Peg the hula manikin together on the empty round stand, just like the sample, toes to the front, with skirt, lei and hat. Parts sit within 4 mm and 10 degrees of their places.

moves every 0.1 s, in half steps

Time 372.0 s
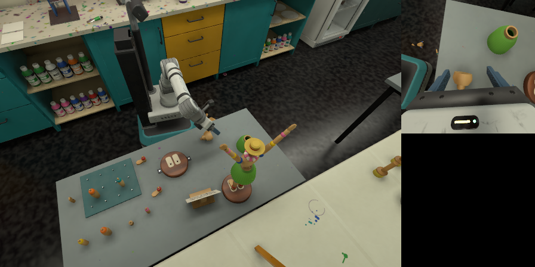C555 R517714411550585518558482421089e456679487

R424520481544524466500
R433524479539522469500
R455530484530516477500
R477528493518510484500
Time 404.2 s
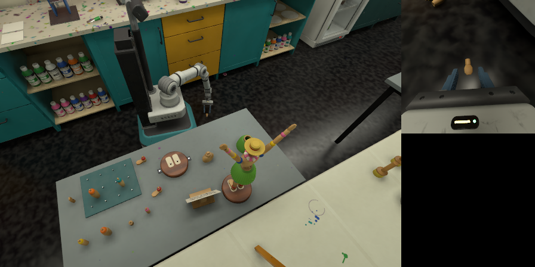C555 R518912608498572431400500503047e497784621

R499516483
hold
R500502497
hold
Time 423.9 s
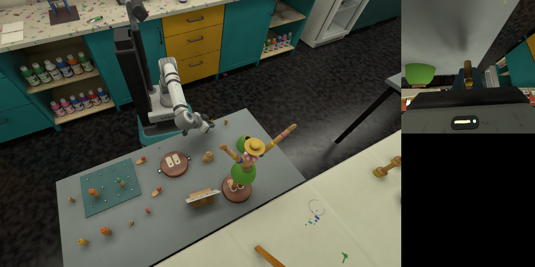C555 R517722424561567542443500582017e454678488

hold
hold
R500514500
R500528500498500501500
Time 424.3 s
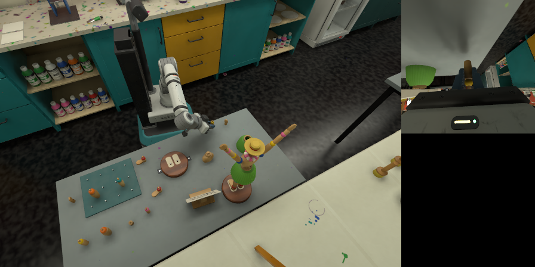C555 R517725424561568542443500583017e455678488

R500528500
R500520500
R500514500
R500508500
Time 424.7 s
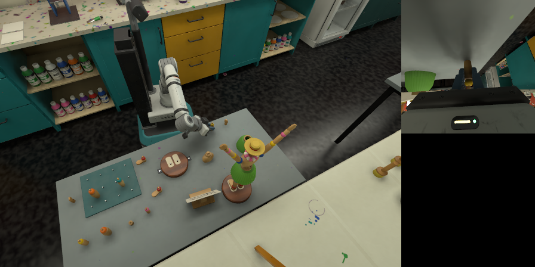C555 R517729424561568541444500583017e455678488

R500504500
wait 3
R500502500
hold
R500502500
hold
hold
R500502500500500500530
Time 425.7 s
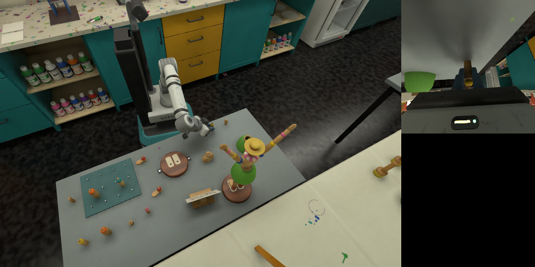C555 R517729424561568541444500583017e455679488

hold
hold
hold
hold
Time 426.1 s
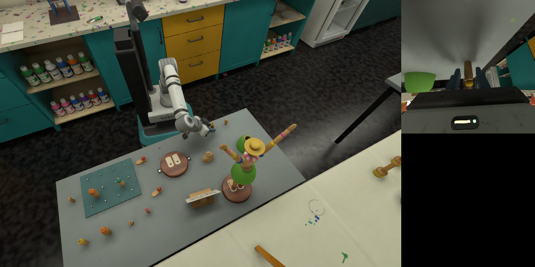C555 R517730424561568541444500583036e455679488

hold
hold
hold
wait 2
R484482490500500500494
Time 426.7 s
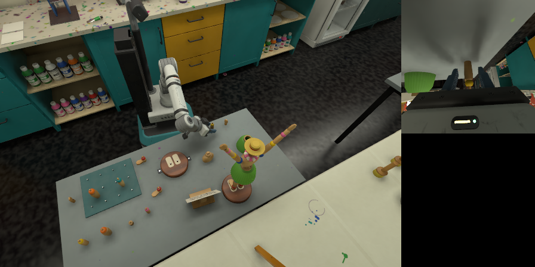C555 R517730424561568541444500583047e455679488

R468464479
R460458475501500502500
R459462484504502505500
R449470512510506513500
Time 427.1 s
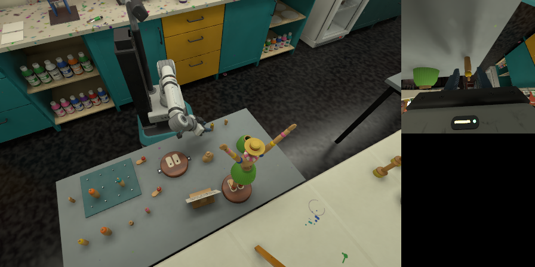C555 R509722419560568542444498583041e452680485

R436480542519510521500
R422488569527516532500
R411498585535522539500
R409508594540526542500
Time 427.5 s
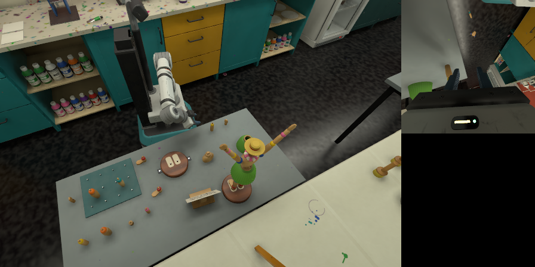C555 R493719433550572548458472586041e447673496

R413522593542528544500
R420532593543528545500
R428538589544530544500
R437546585544532544500
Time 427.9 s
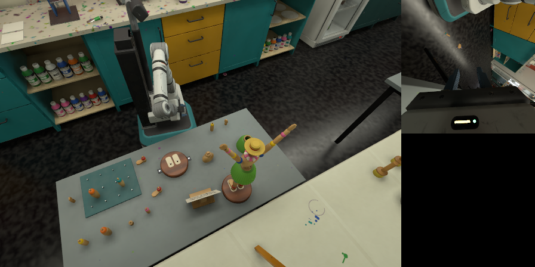C555 R475725452540568561492437577041e442667507

R446554580544532544500
R454564574544532544500
R461570566543532542500
R470576559543532542500
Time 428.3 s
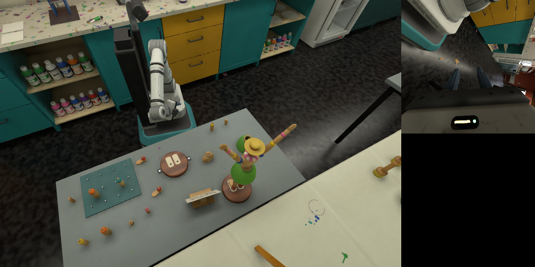C555 R465739468537559572531419550041e439666510

R477584551543532542500
R484594541543532542500
R489600529540534542500
R496610511538534542500
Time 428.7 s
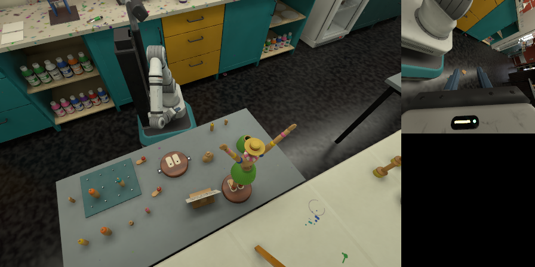C555 R461759477540546579564424511041e438670500

R502618499533532543500
R505622486529528541500
R504620476523526536500
R506620465517522532500
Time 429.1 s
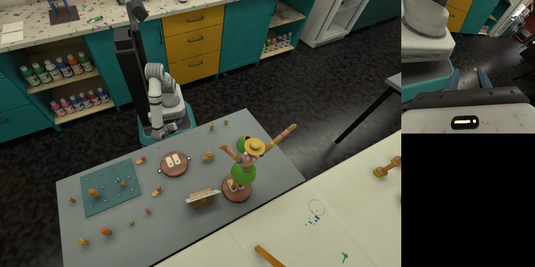C555 R462785475545540580582447479041e437684478

R506620462513520530500
R506620459509518528500
R505620458507516525500
R504620456504514525500
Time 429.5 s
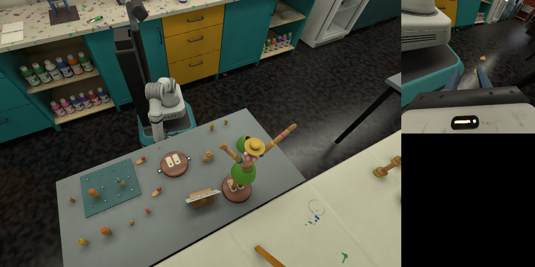C555 R463811466548542577587468464041e436703461

R503620455503512523500
R503618452499510521500
R505620451498508520500
R505618451495508519500
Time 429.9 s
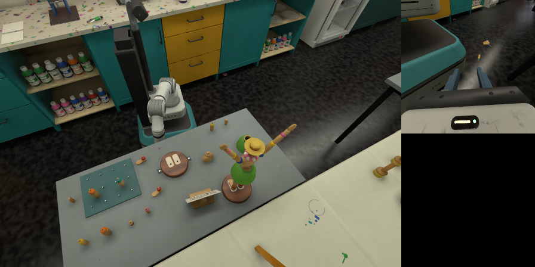C555 R464838455546548574588483456041e437724449

R502618450495508519500
R502618448492506519500
R503620445491504517500
R502616440488504517500
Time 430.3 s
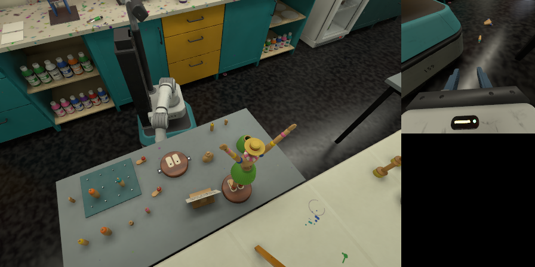C555 R464864444542557570588493453041e439747444

R502614438485504517500
R503610432484502515500
R503608426481500515500
R502596425478500514500
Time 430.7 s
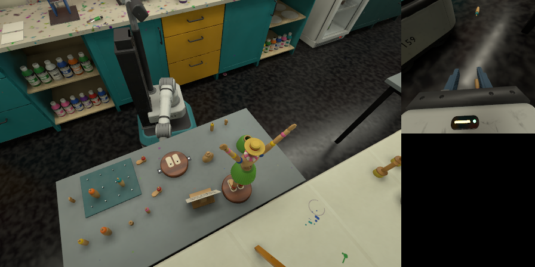C555 R465888430536569563588499452041e442770443

R503580429480498513500
R503558445485498510500
R502540463488498507500
R501518479
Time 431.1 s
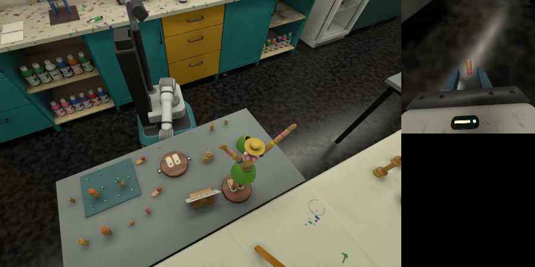C555 R465901419530577556588500453041e444785446

hold
hold
hold
hold
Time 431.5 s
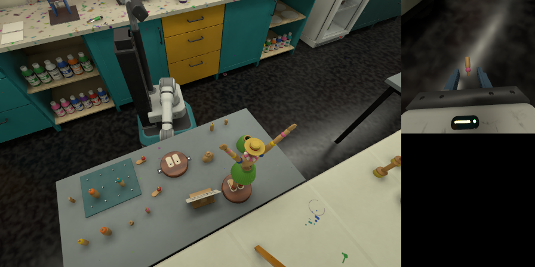C555 R465902418529579554588500453041e444786446

hold
R503514510
R506528521499502498500
R508534524
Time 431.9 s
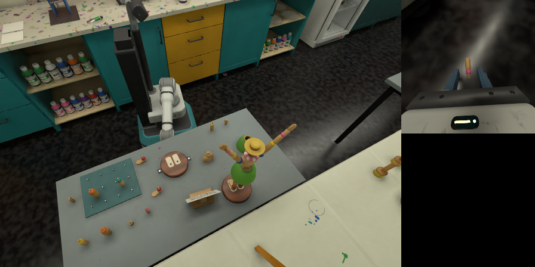C555 R466906420530579554588499452041e445787447

R510530523
R510528520
R509524518
R510522515
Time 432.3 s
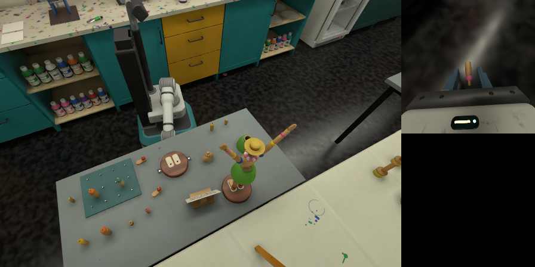C555 R468912425530579554588499452041e446791448

R507520512
R503512508
hold
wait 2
R500498500500500500460
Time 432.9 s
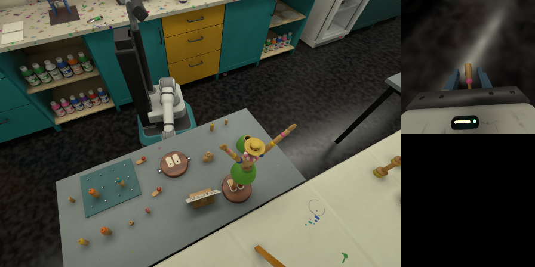C555 R469914426530579554588499452041e447793448

hold
hold
hold
hold
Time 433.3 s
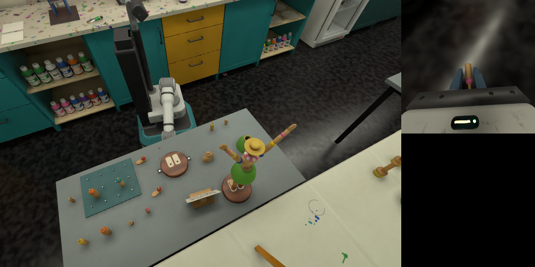C555 R469914426530579554588499452020e447793448

hold
hold
hold
hold
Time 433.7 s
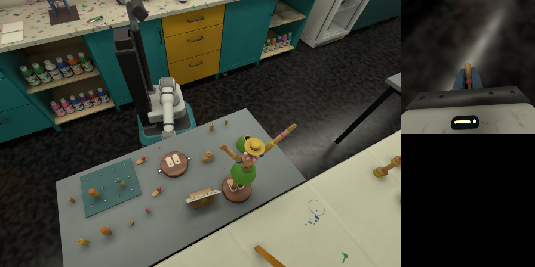C555 R469914426530579554588499452015e447793448

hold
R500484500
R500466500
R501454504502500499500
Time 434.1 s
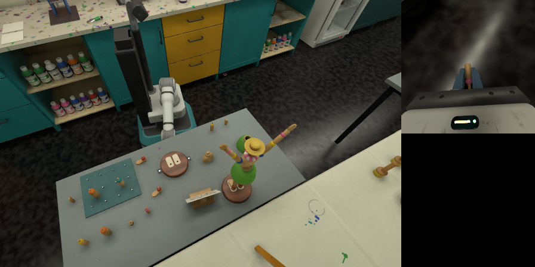C555 R469910426530579554588499452015e447788447

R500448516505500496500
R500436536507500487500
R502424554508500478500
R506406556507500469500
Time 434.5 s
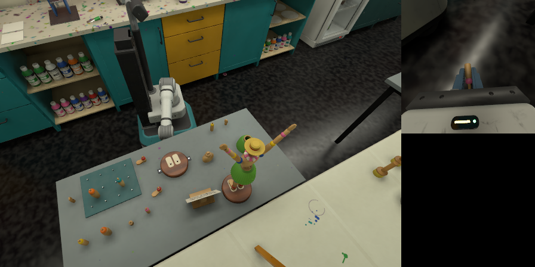C555 R469895435539572557587491452016e445772444

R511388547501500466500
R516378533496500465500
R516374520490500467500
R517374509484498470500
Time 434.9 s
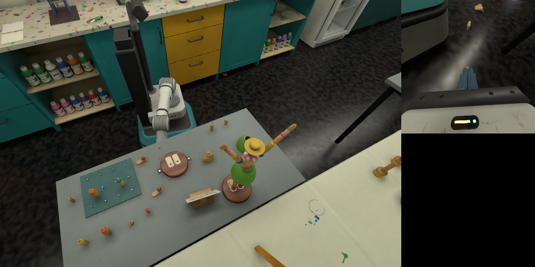C555 R473869441556564553582467453000e440748443

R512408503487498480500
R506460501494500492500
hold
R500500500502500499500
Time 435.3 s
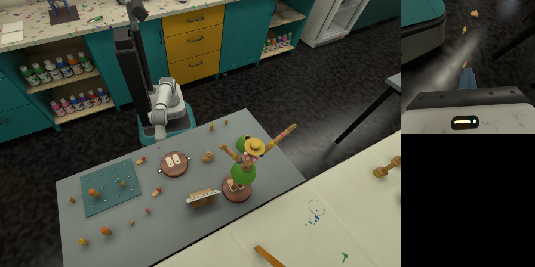C555 R474860441559563550580460455000e439737446

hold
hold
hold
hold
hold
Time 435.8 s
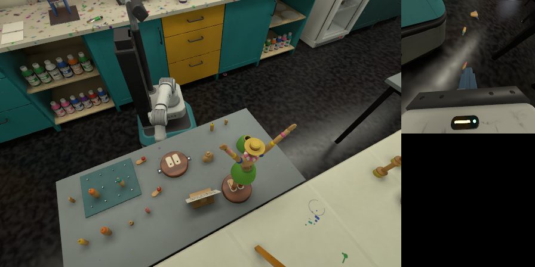C555 R474860441560563550580460455000e439737445

R510520513502486503540
R520542525503470508540
R527562537505454513540
R529572546505444519540
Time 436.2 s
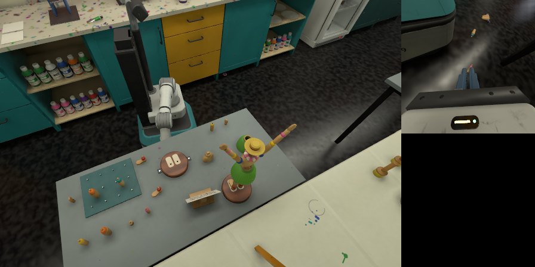C555 R477868446545564562589465472009e448745444

R526576553503438526532
R519568551496438531500
R513558546491438530500
R511546540487438528500
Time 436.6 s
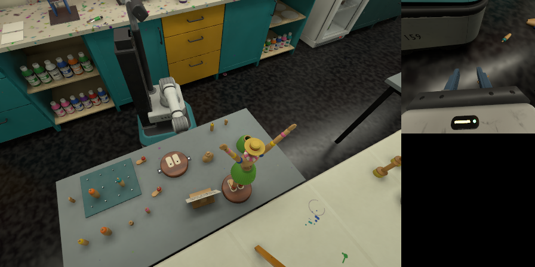C555 R482882456504569572598483510041e472757449

R510536533483436524500
R508528524481436518500
R509522518483438511500
R514518512486438508500
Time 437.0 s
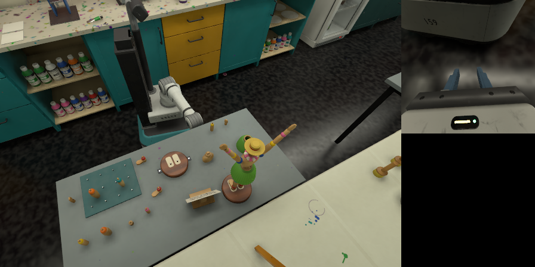C555 R484890463458575551580504560041e492759459

R516514508489436506500
R518512504492434503500
R524512502496432501500
R530514499498432501500
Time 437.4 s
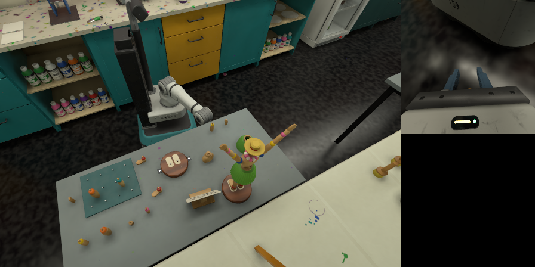C555 R489893464438576520541510591041e508760471

R533516497501432502500
R536518497504430502500
R540518499505430503500
R544520498507432505500
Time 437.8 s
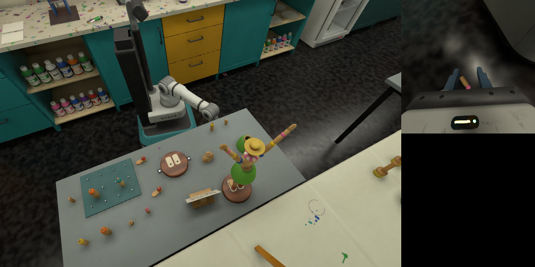C555 R497897463434574487490508599041e519763484

R544522498508434507500
R544524498508438507500
R534524499505450506500
R524520499504466505500
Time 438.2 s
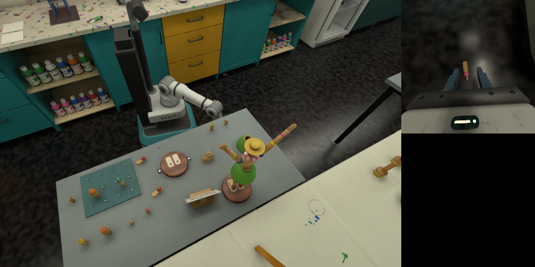C555 R506902463442572463448501585041e525769494

R512512499502482503500
hold
hold
hold
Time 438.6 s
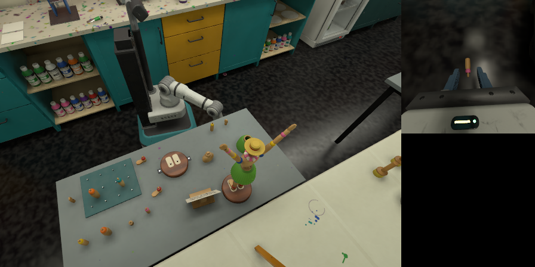C555 R507904463444572459441500581041e526770496

R494514492500502500500
R488528484500504500500
R481532482500504500500
R479528483
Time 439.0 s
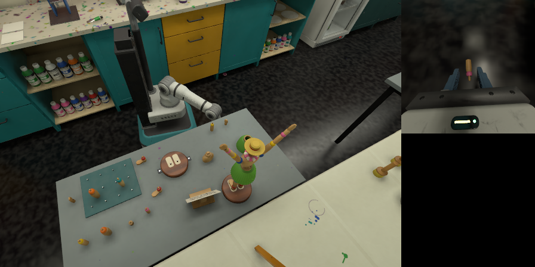C555 R504909460443572460443500582041e523775493

R479526486
R482524486
R484522490
R488516491
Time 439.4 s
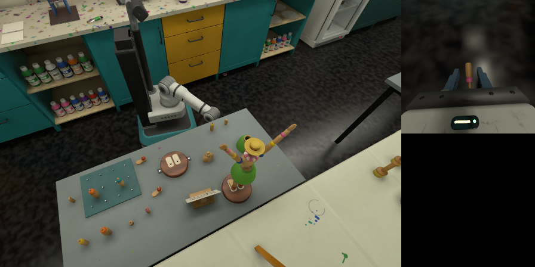C555 R501914457443572460443500582041e521780490

R493508495
R496504498
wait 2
R494502499501500502460
R492502499
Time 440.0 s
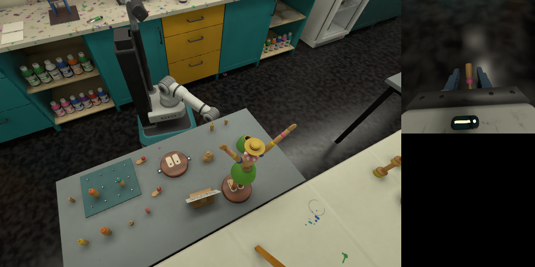C555 R500915457443572460443500582041e520781490

hold
hold
hold
hold
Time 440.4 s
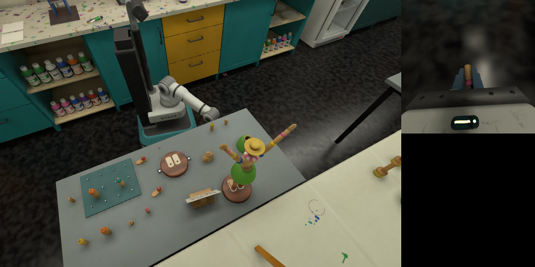C555 R500915456443572460442500582016e520781489

hold
hold
hold
hold
R498482501
